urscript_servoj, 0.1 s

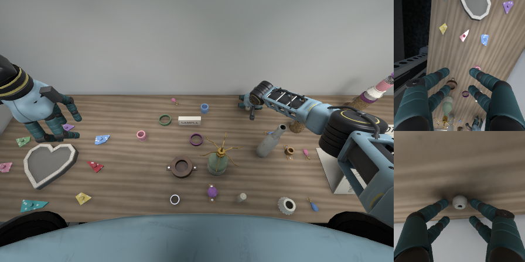R joints 60 27 -89 50 52 -42 -39, 652 -257 24, 47 -8 -88, 16 99 0, 37, tips 18 -27 131, 19 27 131, -19 27 131, -19 -27 131. L joints 85 90 -72 134 99 -99 -122, 332 318 331, 1 -1 -100, 98 22 0, 34, tips 18 25 131, 19 -25 131, -19 -25 131, -19 25 131. Torso joints 782. Base. Head 0 60. Camera 120 1 685, 50 0 -87, 0 -100 0
servoj([1.0451, 0.4661, -1.5588, 0.8714, 0.9005, -0.7296, -0.6751]) # right
rq_move(170) # right
set_thumb([0.018, -0.027, 0.131]) # right
set_index([0.019, 0.027, 0.131]) # right
set_middle([-0.019, 0.027, 0.131]) # right
set_ring([-0.019, -0.027, 0.131]) # right
servoj([1.4903, 1.5741, -1.2559, 2.3452, 1.7345, -1.7278, -2.1338]) # left
rq_move(178) # left
set_thumb([0.018, 0.025, 0.131]) # left
set_index([0.019, -0.025, 0.131]) # left
set_middle([-0.019, -0.025, 0.131]) # left
set_ring([-0.019, 0.025, 0.131]) # left
set_torso([0.782])
set_base([0.000, 0.000, 0.0000])
set_head([0.0010, 1.0504])

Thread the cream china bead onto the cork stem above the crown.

servoj([1.0445, 0.4647, -1.5585, 0.8684, 0.9016, -0.7278, -0.6764]) # right
rq_move(188) # right
set_thumb([0.018, -0.022, 0.131]) # right
set_index([0.019, 0.017, 0.131]) # right
set_middle([-0.019, 0.022, 0.131]) # right
set_ring([-0.019, -0.017, 0.131]) # right
servoj([1.4902, 1.5728, -1.2560, 2.3441, 1.7344, -1.7281, -2.1337]) # left
set_thumb([0.019, 0.025, 0.131]) # left
set_middle([-0.019, -0.024, 0.131]) # left
set_head([0.0012, 1.0488])
